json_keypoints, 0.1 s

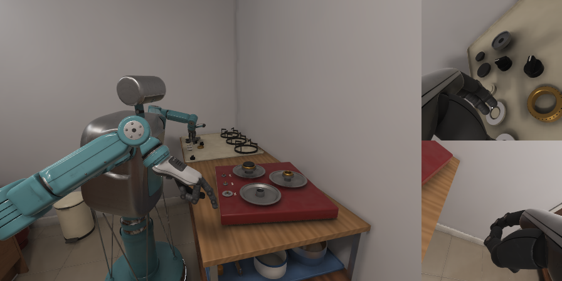R 403 -440 233, 0 0 -100, 99 -17 0, 0, tips 32 78 95, 29 110 121, 5 40 64. L 231 643 71, -1 -1 -100, 40 -92 0, 55, tips 15 -12 125, 21 -82 126, 4 -81 125. Base. Camera 500 -856 529, -8 95 -29, 100 7 -5
{"right": {"points": [402.4, -440.1, 352.9, 392.9, -438.5, 232.8, 412.6, -441.8, 232.9], "thumb": [32.4, 77.8, 94.8], "index": [29.4, 110.4, 120.8], "middle": [5.3, 39.9, 64.0]}, "left": {"points": [232.2, 644.0, 190.7, 246.3, 608.9, 70.8, 216.3, 677.4, 70.5], "thumb": [14.8, -11.7, 124.9], "index": [20.9, -81.9, 125.9], "middle": [3.8, -81.0, 125.4]}, "base": [0.0, 0.0, 0.000]}

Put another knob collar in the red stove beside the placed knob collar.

{"right": {"points": [402.3, -440.0, 352.9, 392.8, -438.5, 232.9, 412.5, -441.8, 233.0], "thumb": [32.3, 77.8, 94.8], "index": [29.3, 110.3, 120.9], "middle": [5.3, 39.9, 63.9]}, "left": {"points": [200.8, 675.2, 184.9, 220.1, 643.2, 64.9, 180.9, 706.7, 64.9], "thumb": [14.8, -11.6, 124.9], "index": [20.8, -82.1, 125.9], "middle": [3.8, -80.2, 125.4]}, "base": [0.1, -0.1, 0.000]}
